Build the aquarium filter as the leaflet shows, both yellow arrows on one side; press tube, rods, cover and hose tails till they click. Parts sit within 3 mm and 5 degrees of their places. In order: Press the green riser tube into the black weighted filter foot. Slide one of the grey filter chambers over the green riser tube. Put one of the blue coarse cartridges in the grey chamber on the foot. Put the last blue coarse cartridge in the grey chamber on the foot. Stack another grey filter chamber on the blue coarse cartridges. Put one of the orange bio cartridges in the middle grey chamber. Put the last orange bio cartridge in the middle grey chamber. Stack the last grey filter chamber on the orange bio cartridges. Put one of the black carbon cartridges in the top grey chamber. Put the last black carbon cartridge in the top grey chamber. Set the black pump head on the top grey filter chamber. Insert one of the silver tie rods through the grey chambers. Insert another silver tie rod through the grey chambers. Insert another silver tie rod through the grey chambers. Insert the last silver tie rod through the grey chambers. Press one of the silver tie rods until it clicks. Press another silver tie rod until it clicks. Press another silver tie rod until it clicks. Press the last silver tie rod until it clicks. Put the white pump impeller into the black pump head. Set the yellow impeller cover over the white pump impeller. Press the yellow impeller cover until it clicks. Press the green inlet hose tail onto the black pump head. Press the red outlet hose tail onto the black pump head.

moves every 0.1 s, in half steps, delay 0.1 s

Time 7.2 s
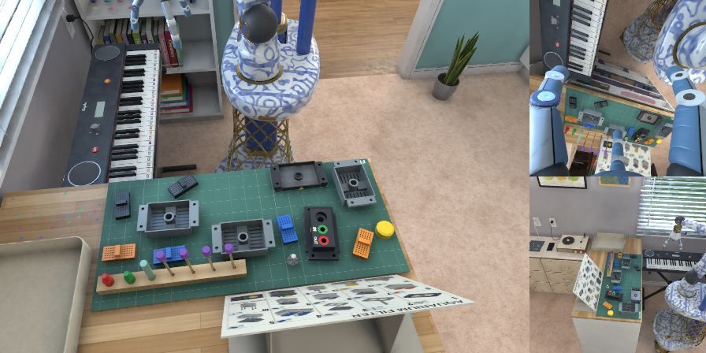C554 R440637465501600500600499493142t500418647i571541647m429541647e473586538

hold
B503498502
B511491507
B521482514
B531475520
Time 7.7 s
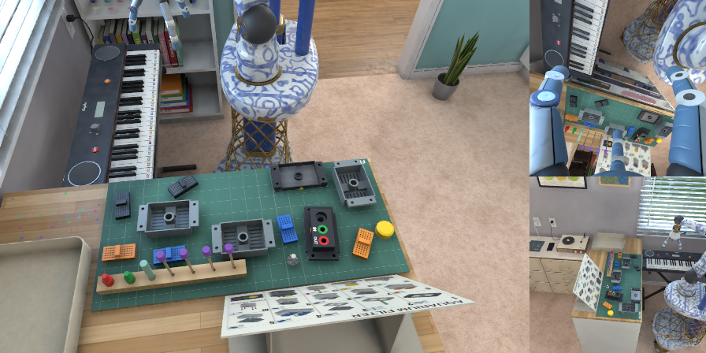C554 R438637460501600499600499496142t500418647i571541647m429541647e469586534

B538469525
B543466528
B545464530
B544465529
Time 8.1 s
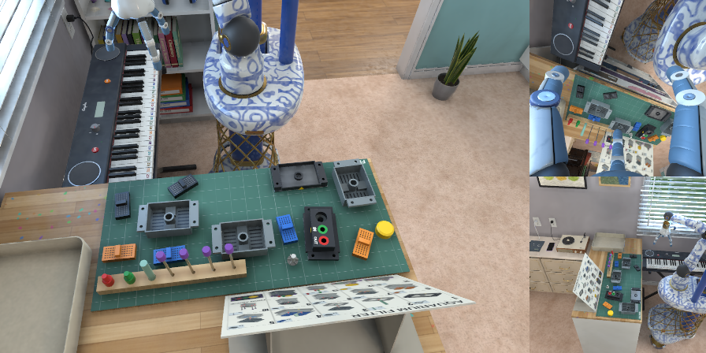C554 R428637437501600500600499504142t500418647i571541647m429541647e453586514

B540468526
B533474522
B524481517
B514488510
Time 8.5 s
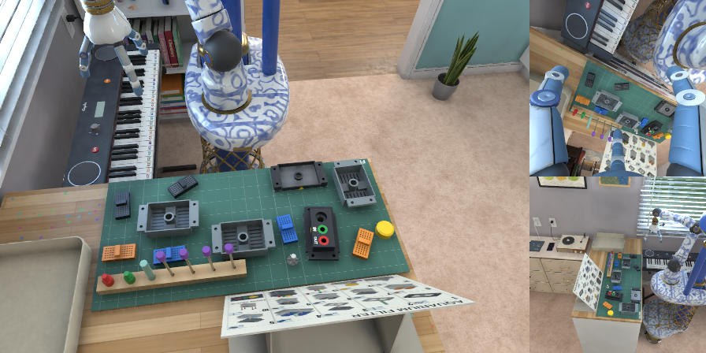C554 R421637418501600500599499511142t500418647i571541647m429541647e441586496

hold
hold
hold
hold
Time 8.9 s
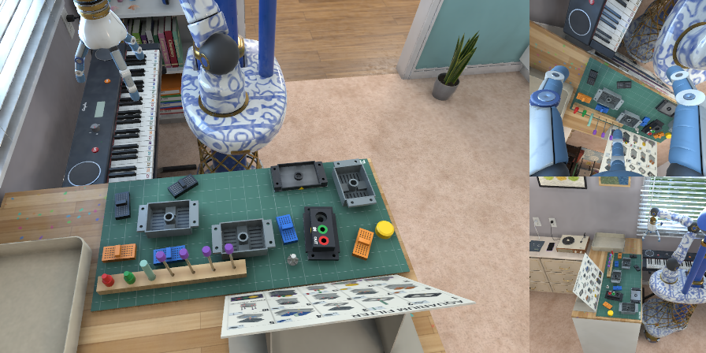C554 R421637417501600500599499511142t500418647i571541647m429541647e440586495

hold
hold
R525504494t500502500i499499500m501499500
R546510480t500507500i494497500m506497500
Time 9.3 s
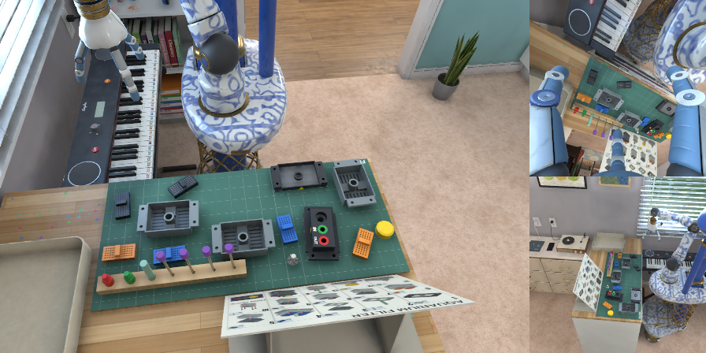C554 R423638416501600500599499511142t500419647i570541647m430541647e440586495

R552518444t500512500i490494500m510494500
R542526411t500511500i490495500m509495500
R530528404t500508499i491495499m509495499
R517524417t500506500i491495500m509495500
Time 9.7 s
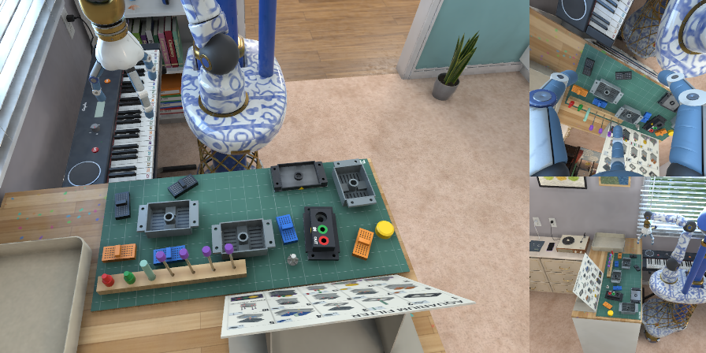C554 R432643400501600501599499511119t500432647i558534647m441534647e447580480

R510522423498500499500t500505500i491494500m509494500e553482414
R507518427t500506500i490494500m510494500e530492424
R505514433t500507500i490494500m510494500e477508446
R501514437t500508500i490494500m510495500e432522457
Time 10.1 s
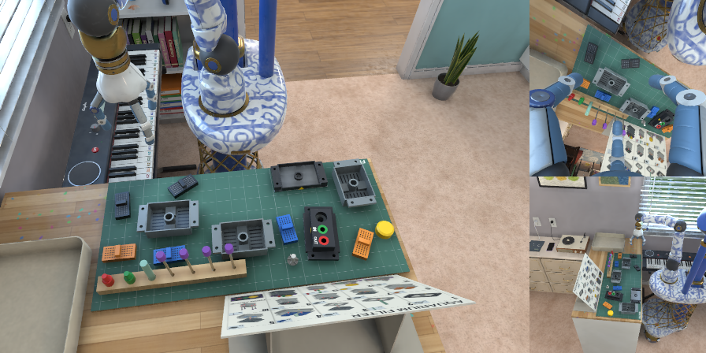C554 R434647385501600501599499511096t500440647i547527647m453527647e451579464

R498516438t500508500i490494500m510494500e424530455
R502520430498500503500t500508500i490494500m510494500e435534443
R505526404t500508500i489494500m510494500e443546414
R506534380t500509500i489494500m511494500e451560385
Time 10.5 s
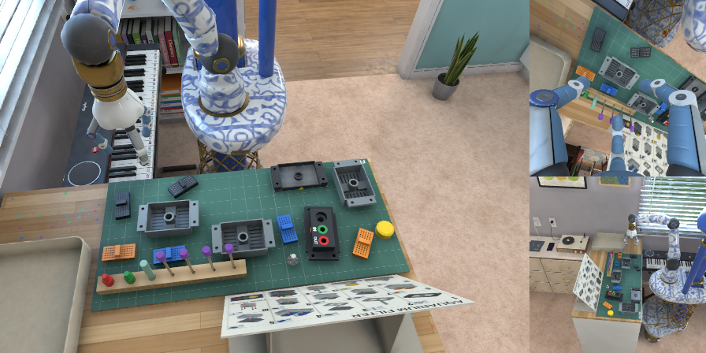C554 R434651369500600500599500511071t500450647i535520647m465520647e436587450

R508544368t500512500i489494500m511494500e468570373
R509552372t500512500i491495500m510494500e488576373
R508566381t500512500i495497500m505497500e504580383
R505580391t500512500i497498500m504498500e512580397
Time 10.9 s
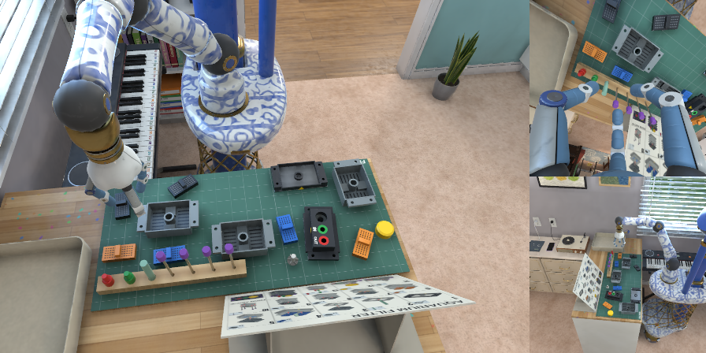C554 R436662342501600501599499511044t500465647i524514647m476514647e432604422

R504592414499500502500t500506498i492495497m508495497
R503596438t500520492i473484485m527484485
R502580466t500504500i501500500m499500500
R498556486t500509498i492496496m508496496
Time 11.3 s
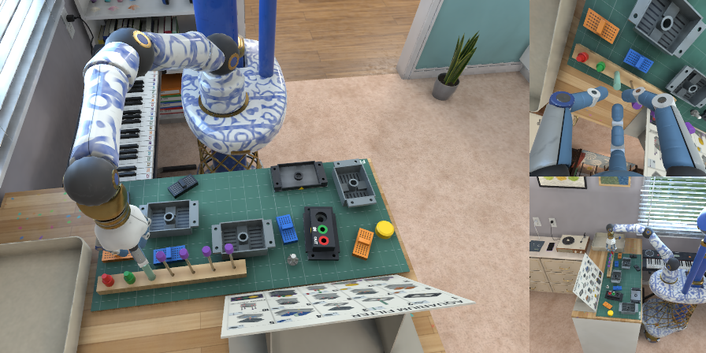C554 R437681328500600501599500512009t500481643i508504640m492504640e434619408

R498534496t500494504i514508506m486508506
R498518499
R499508502i510506504m490506504
R499504502
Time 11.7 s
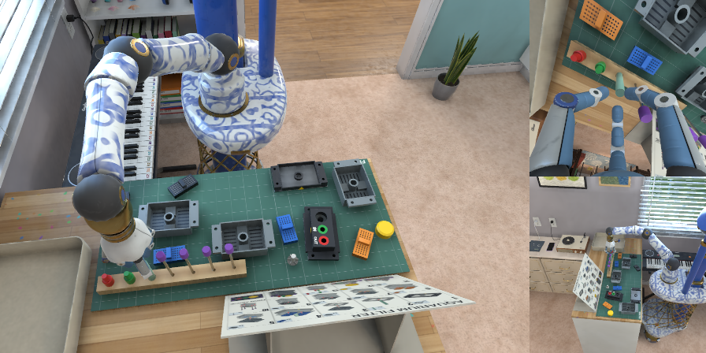C554 R437687327500600501599500512031t500476646i520511646m480511646e433620408

hold
hold
hold
R502512504498500499500
R503526505
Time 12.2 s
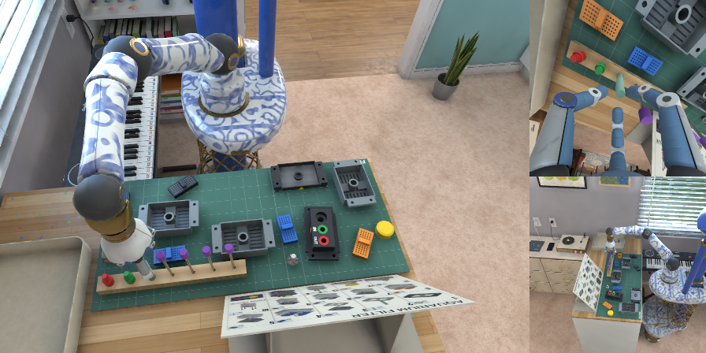C554 R437687327500600500599500512034t500475647i521512646m478512646e432620408

R502528504497500500500
R502522501
R499512502
hold
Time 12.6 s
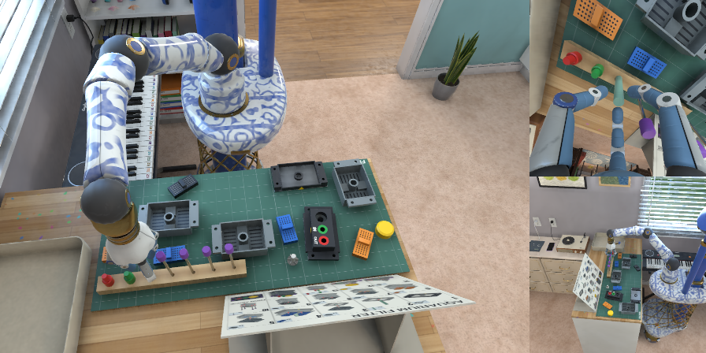C554 R437693328500600499599500511034t500475647i521512646m478512646e430621409

hold
hold
Rt500505500i496498500m504498500
hold
Rt500505500i496498500m504498500
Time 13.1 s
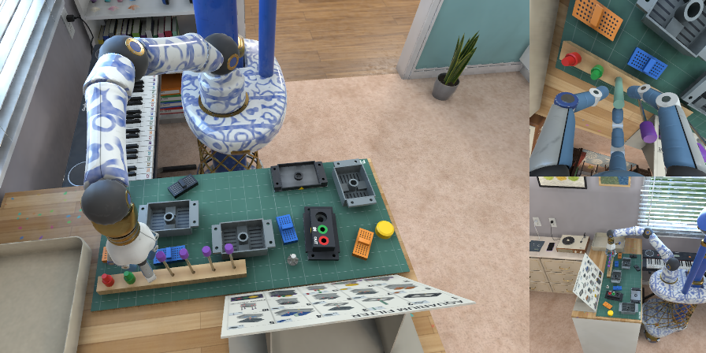C554 R437693328500600499599500511028t500479647i519511646m481511646e430621409

Rt500505500i496498500m504498500
Rt500505500i496498500m504498500
Rt500505500i496498500m504498500
Rt500505500i496498500m504498500
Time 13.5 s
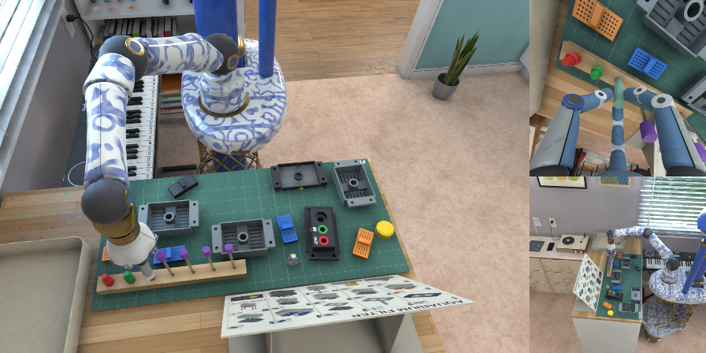C554 R437693328500600499599500511017t500485647i515509646m485509646e430621409

Rt500505500i496497500m504498500
Rt500505500i496497500m504497500
Rt500503498i497498498m503498498
Rt500506496i492495495m508495495
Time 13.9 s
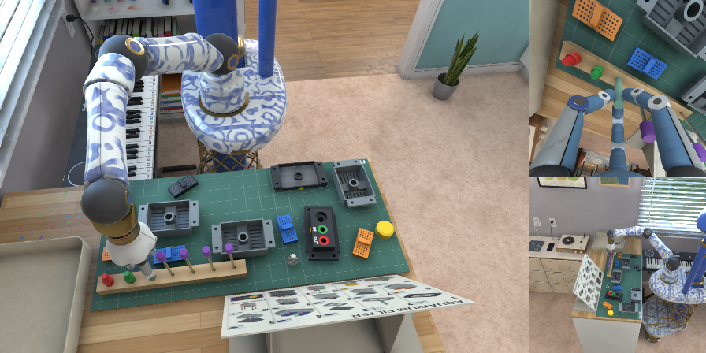C554 R437693328500600499599500511013t500488648i513508647m487508647e430621409

Rt500510494i487492492m513492492
R500484500t500511494i487492492m513492492
R500458500t500510495
R505432504e518474506
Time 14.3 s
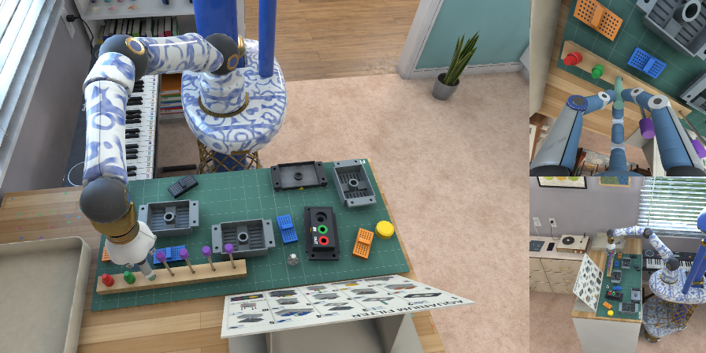C554 R437689328500600499599500511011t500488646i512507646m488507646e431619409

R510408510e524462511
R526408531i487493493m512493493
R551432561
R568462585
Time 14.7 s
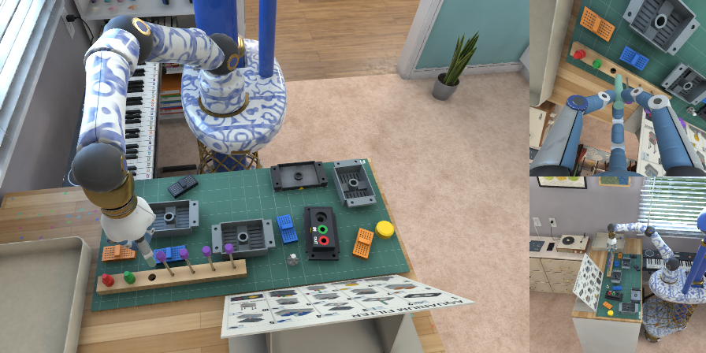C554 R443671335500600498599500511011t500488646i512507646m488507646e434608416

R581486597
R590502602e522432576
R594508603e532436572
R597510600e539446564
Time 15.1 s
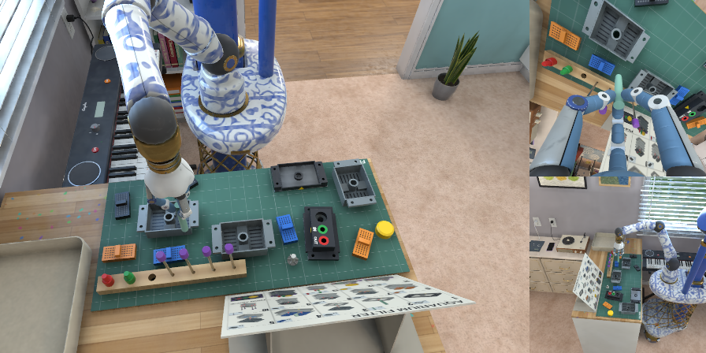C554 R462670356499600498599501511011t500488646i512507646m488507646e438593433

R599510597e544452558
R603510592501498498500e550458553
R606510589e555464546
R609510584e559472539
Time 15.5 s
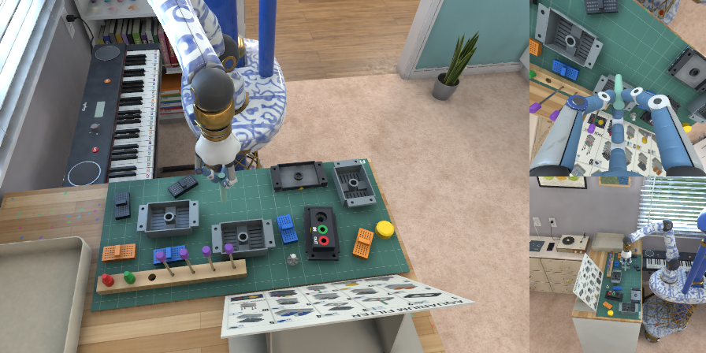C554 R484673376499600498599501511011t500488646i512507646m488507646e450583446

R616510579e556480529
R618510573e553486517
R621508570e549492506
R619514566e541498490
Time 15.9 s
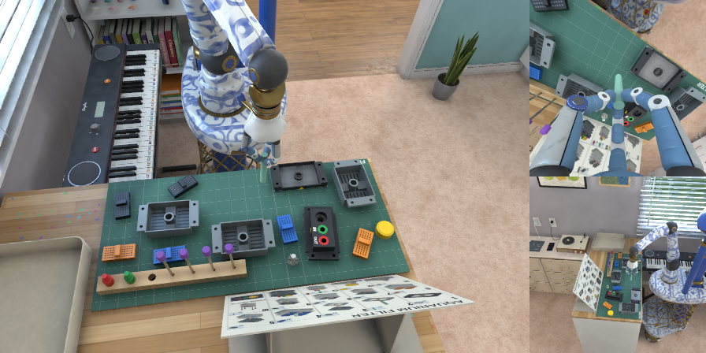C554 R509675392499600498599501511011t500488646i512507646m488507646e462579450

R612524561
R590534548
R555542531
R527538514
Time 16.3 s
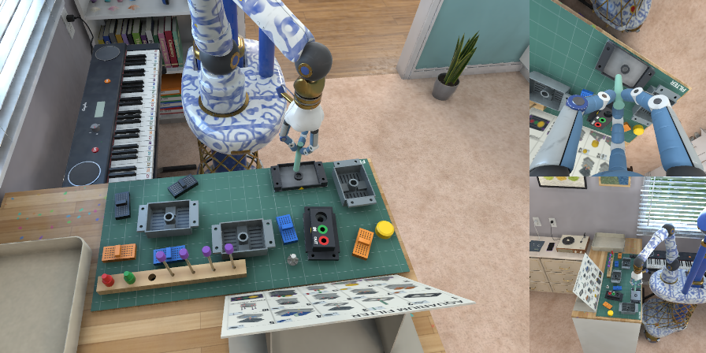C554 R527681402499600499599501511011t500488646i512507646m488507646e468581443

R509526505
R502516501
R500508500
R500504500
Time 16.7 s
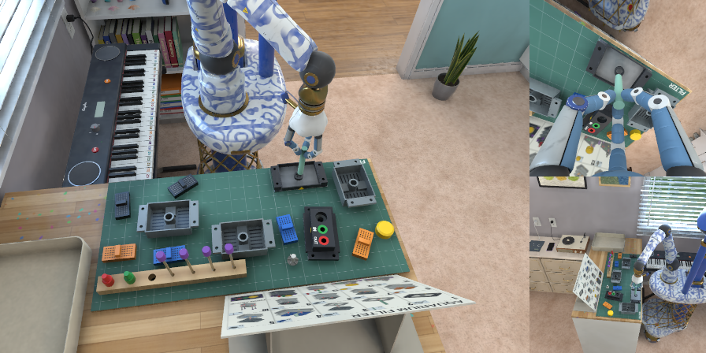C554 R528686403500600499599500511011t500488646i512507646m488507646e468582439

hold
hold
Ri486494492
hold
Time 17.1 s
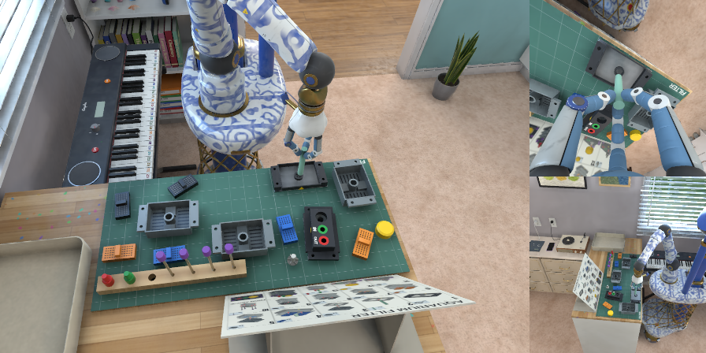C554 R528686403500600499599500511011t500488646i512507646m488507646e468582439

R499506502
R495518506501502498500
R494524508
R496524505
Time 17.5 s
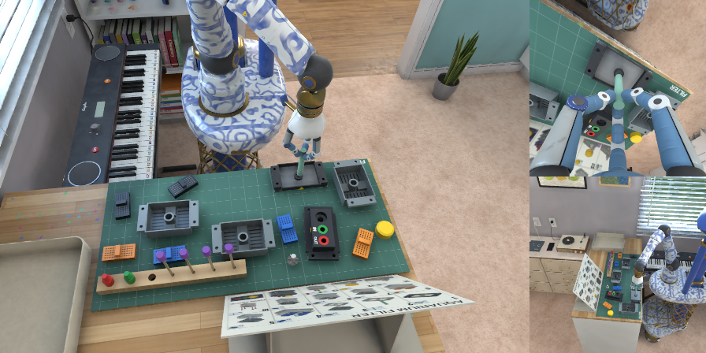C554 R528689404501600500599499510011t500488646i512507646m488507646e468583438

R500516503
R500508500
hold
hold
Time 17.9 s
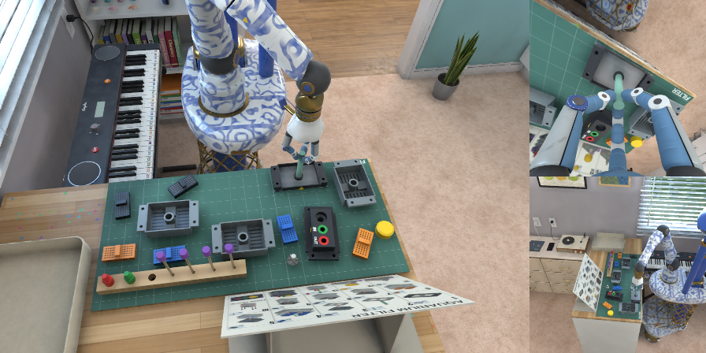C554 R528691404501600500599499510011t500488646i512507646m488507646e468583436

hold
R500508500t500521487i474486481m525485481
R500518500t500534473i460477459m539477459
R500524500t500540463i456474443m545474443
R497528500
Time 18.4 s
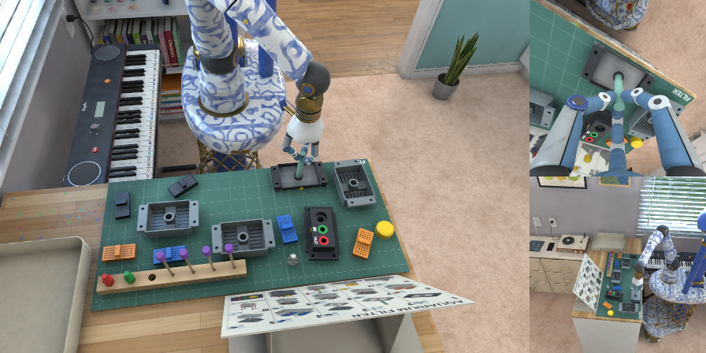C554 R528693404501600499599499511008t500491644i511507644m488506644e468584435

R498526499i456474445
Ri457473446m545475445
Rt500538466
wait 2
R498528499e499512476
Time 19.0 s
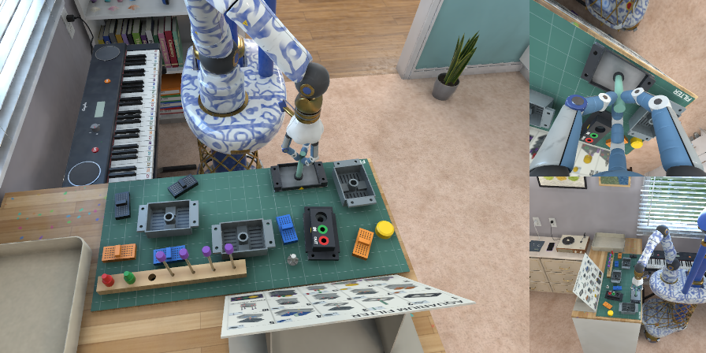C554 R528693404501600499599499511008t500491643i511508644m488506644e468584435

R498530499e495514471
hold
hold
R500524500t500531477i463477464m538478463
R500520500t500512494i484490491m516491491
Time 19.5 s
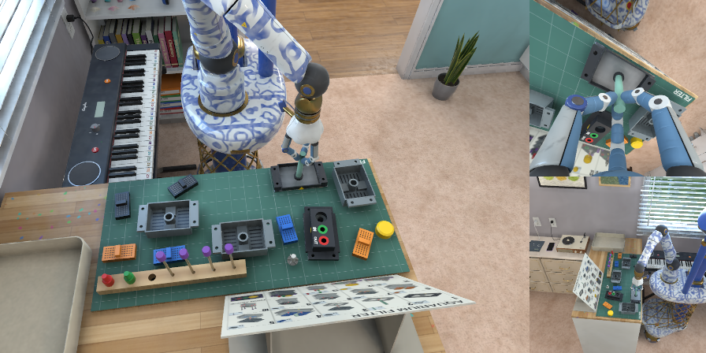C554 R528693404501600499599499511007t500491643i510508643m488506644e467585433

R498514499t500499500i499500500m501500500
R498510499t500499500i500501500m500501500
R498504499t500499500i501500500m500501500
R500494500t500499499i500500499m500501499
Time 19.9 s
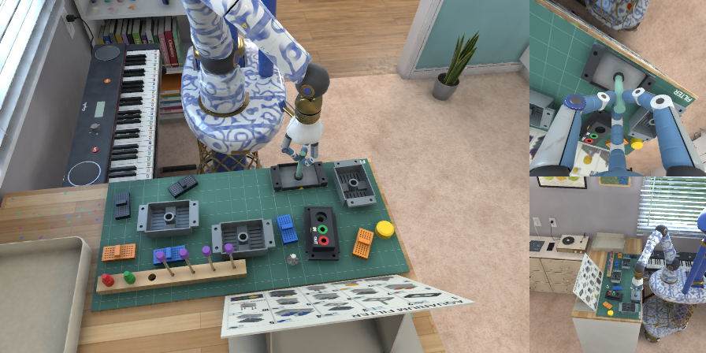C554 R528694404501600500599499510013t500488644i513509645m486507645e467585433

Rt500494500i504502500m496503500
Rt500489501i508504501m493505501
Rt500488502i508504502
Rt500493502i505502501
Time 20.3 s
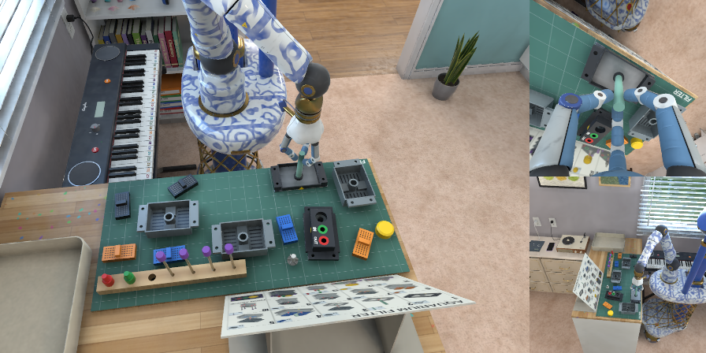C554 R528693404501600500599499510026t500480645i518512645m482510645e467585434

R500496500t500495501i504501501m496502501
R496474499t500492501i507503501m492505501
R488452496t500487501i512506501m488507501
R458444485t500484500i515508500m485509500
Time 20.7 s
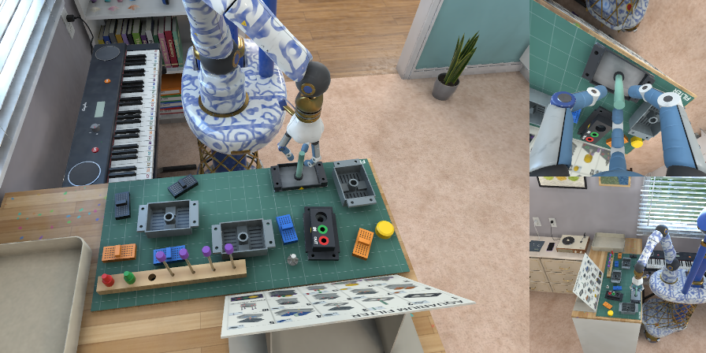C554 R527689404501600500599499510043t500470647i525514646m475515647e465583438

R427450470t500483500i516509500m484509500
R398468458t500482500i516510500m484509500
R380486451t500482500i516510500m484509500e445502531
R373500448t500484500i515509500m485509500
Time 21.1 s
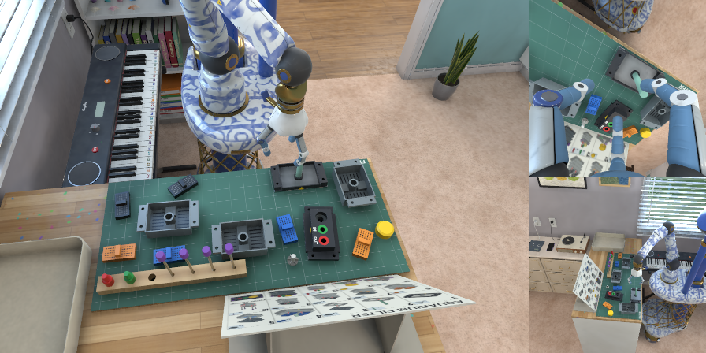C554 R510680397501600499599499510087t500448647i544525647m456525647e454581447

R372510449
R371514447500502503500
R371516447
R371516447
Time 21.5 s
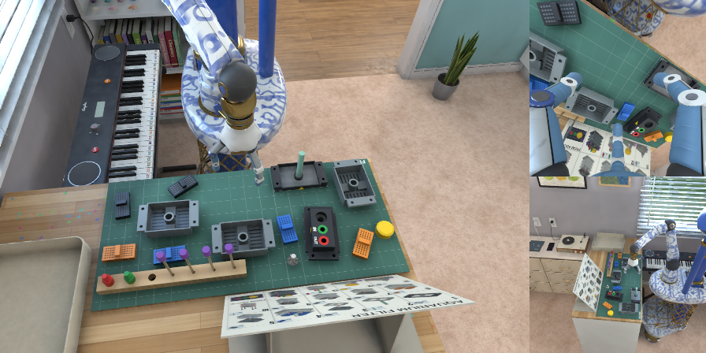C554 R483682386501600500600499510114t500435647i556533647m444533647e440586447

R371518447
R373522448499502502500
R375526449
R382536452e453540478
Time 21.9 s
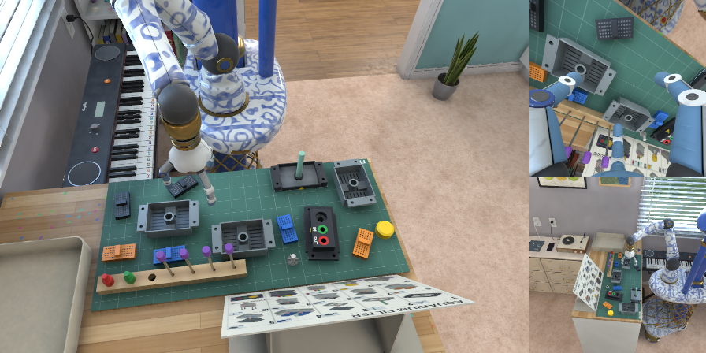C554 R455686374502600500600498509114t500435647i556533647m444533647e427594445

R395546458
R428548471
R460546483
R483536492
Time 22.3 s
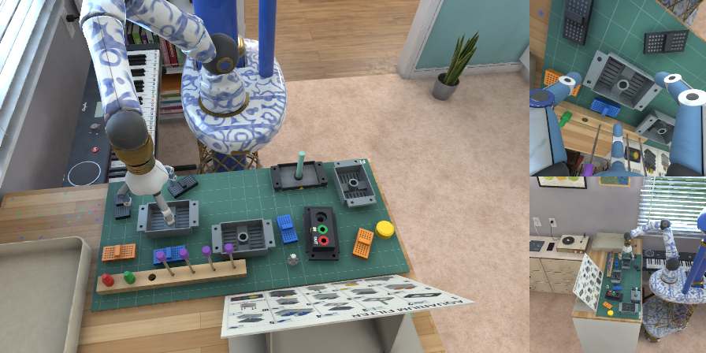C554 R436695367502600500600498509114t500435647i556533647m444533647e419602440

R497522498
R500510500
R500506500
hold
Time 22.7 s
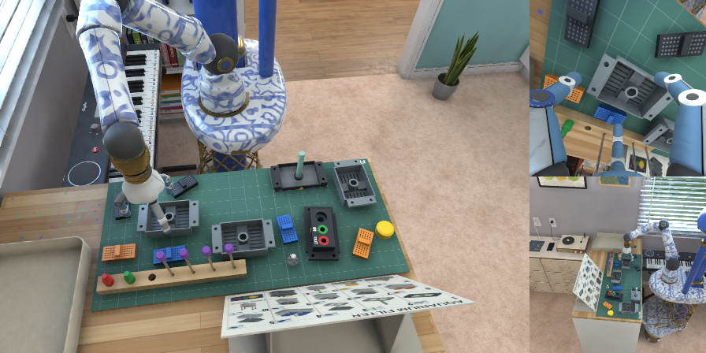C554 R435699366501600499600499509114t500435647i556533647m444533647e418603439

hold
hold
R502516504
R502534507502502501500
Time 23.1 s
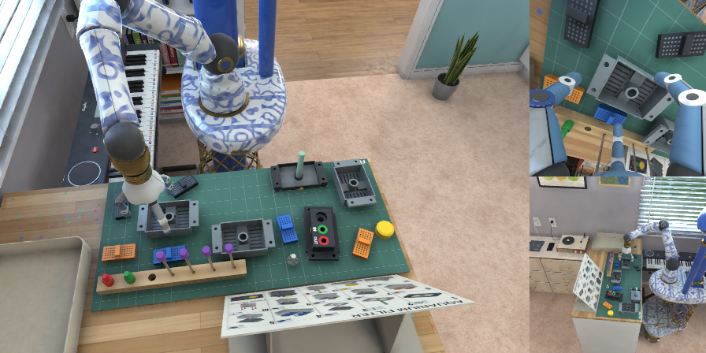C554 R435701367501600499600499509114t500435647i556533647m444533647e418604438

R502534504
R502524501
R502520501
R500516500
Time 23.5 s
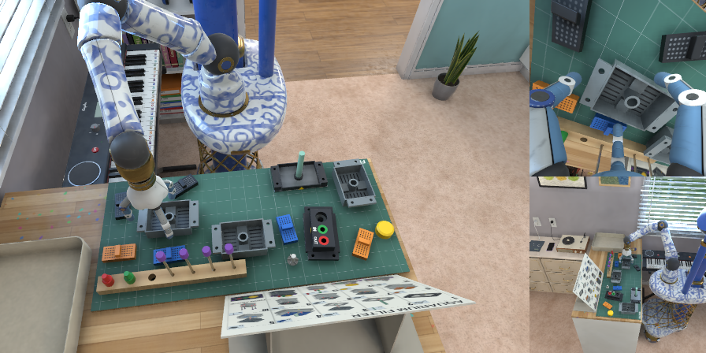C554 R435707367500600500600500508114t500435647i556533647m444533647e417606436

R500510500
hold
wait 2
Rt500506500i497498500m503498500
hold
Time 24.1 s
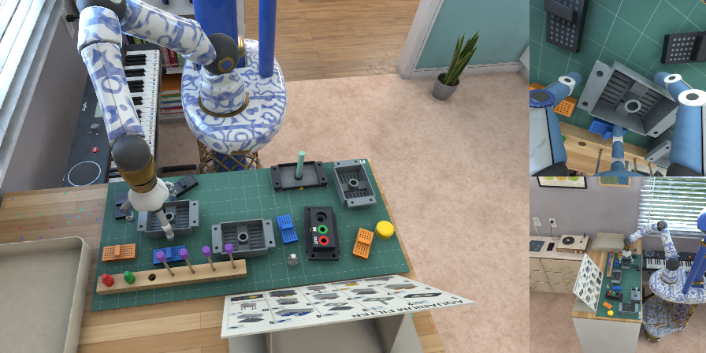C554 R435708367500600500600500508114t500435647i556533647m444533647e417607436

Ri497498500m503498500
Ri496498500m503498500
Rm503498500
Rt500501500i496498500m503498500
Rt500502500i496498500m503498500
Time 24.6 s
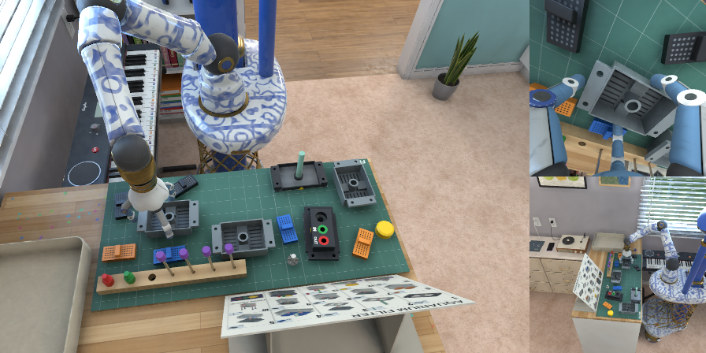C554 R435708367500600500600500508101t500441647i550529647m449529647e417607436

Rt500503500i496498500m504498500
Rt500503500i501500500m499500500
Rt500503500m499501500
Rt500502500i495497500m505497500
Rt500508499i486492499m514492499
Rt500515499i478488498m522488498
Rt500515499i479488498
R500484500m521489498
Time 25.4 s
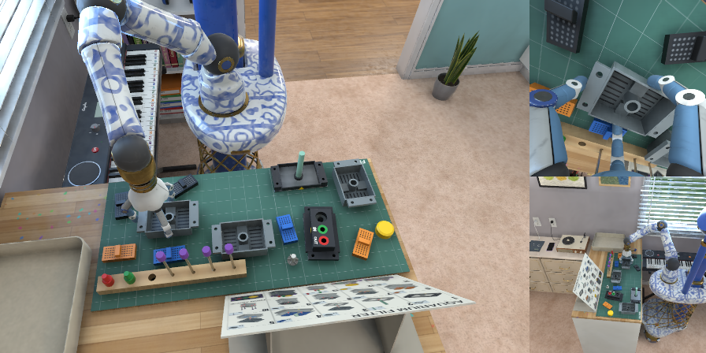C554 R435708367500600500600500508094t500445647i548527647m451527647e417607436

R502460501
R513432506i479491498
R533406513e534452535
R559400526e547442540
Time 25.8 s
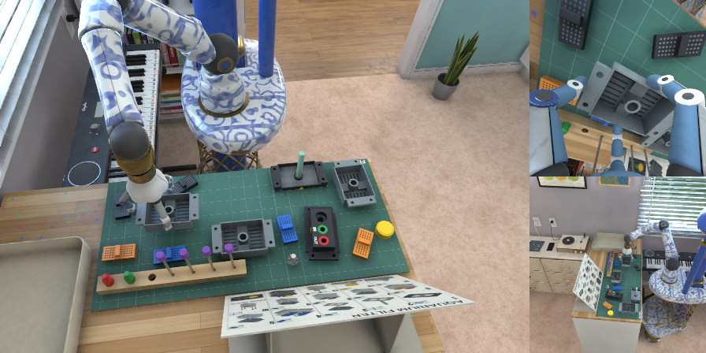C554 R439695368500600500600500508094t500446647i548526647m451527647e421600441

R585412537e556442539
R603432544501498498500e559448534
R615450548
R620462552
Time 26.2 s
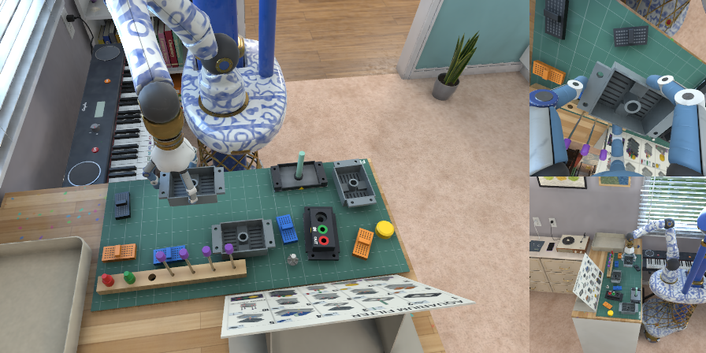C554 R460679377500600499600500509093t500446647i548526647m451527647e434588449

R621470553
R623474551501498498500
R624476553
R626478554
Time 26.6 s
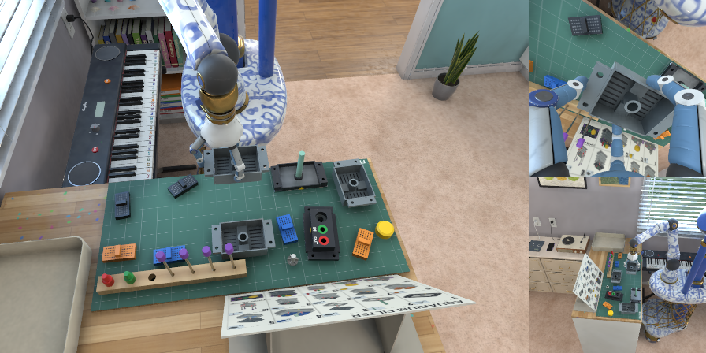C554 R486673388499600500600501510093t500446647i548526647m451527647e447582454

R626480554
R621488553
R618496550502498497500e567488505
R599508543e569490506
